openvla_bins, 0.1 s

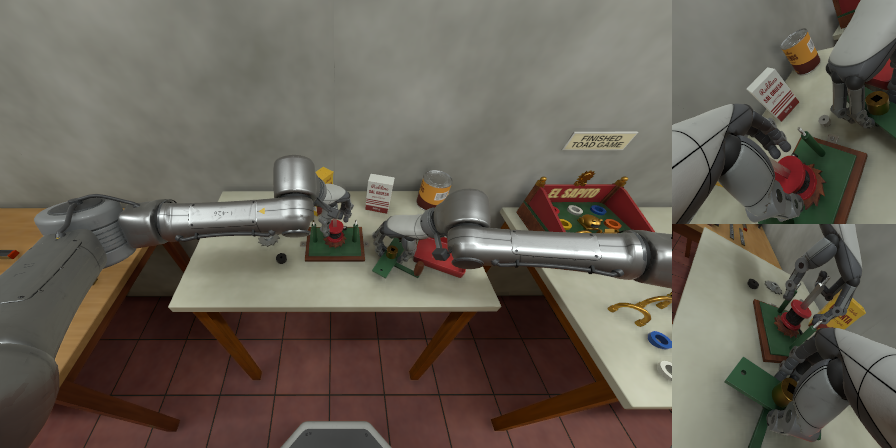R 143 78 678, -3 67 74, -82 -44 36, 34, tips 14 24 134, 25 74 136, 7 74 135, -11 47 60. L -2 1 683, 0 69 72, -57 60 -57, 55, tips 13 -15 134, 26 -86 135, 7 -87 135, -11 -44 72. Base. Head 0 46. Camera 1341, 0 -69 -72

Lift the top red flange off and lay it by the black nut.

128 129 129 128 128 128 47 129 119 131 129 133 130 128 132 130 128 128 128 128 129 129 128 128 128 124 129 125 128 128 131 128 128 130 128 128 128 128 128 128 128 128 128
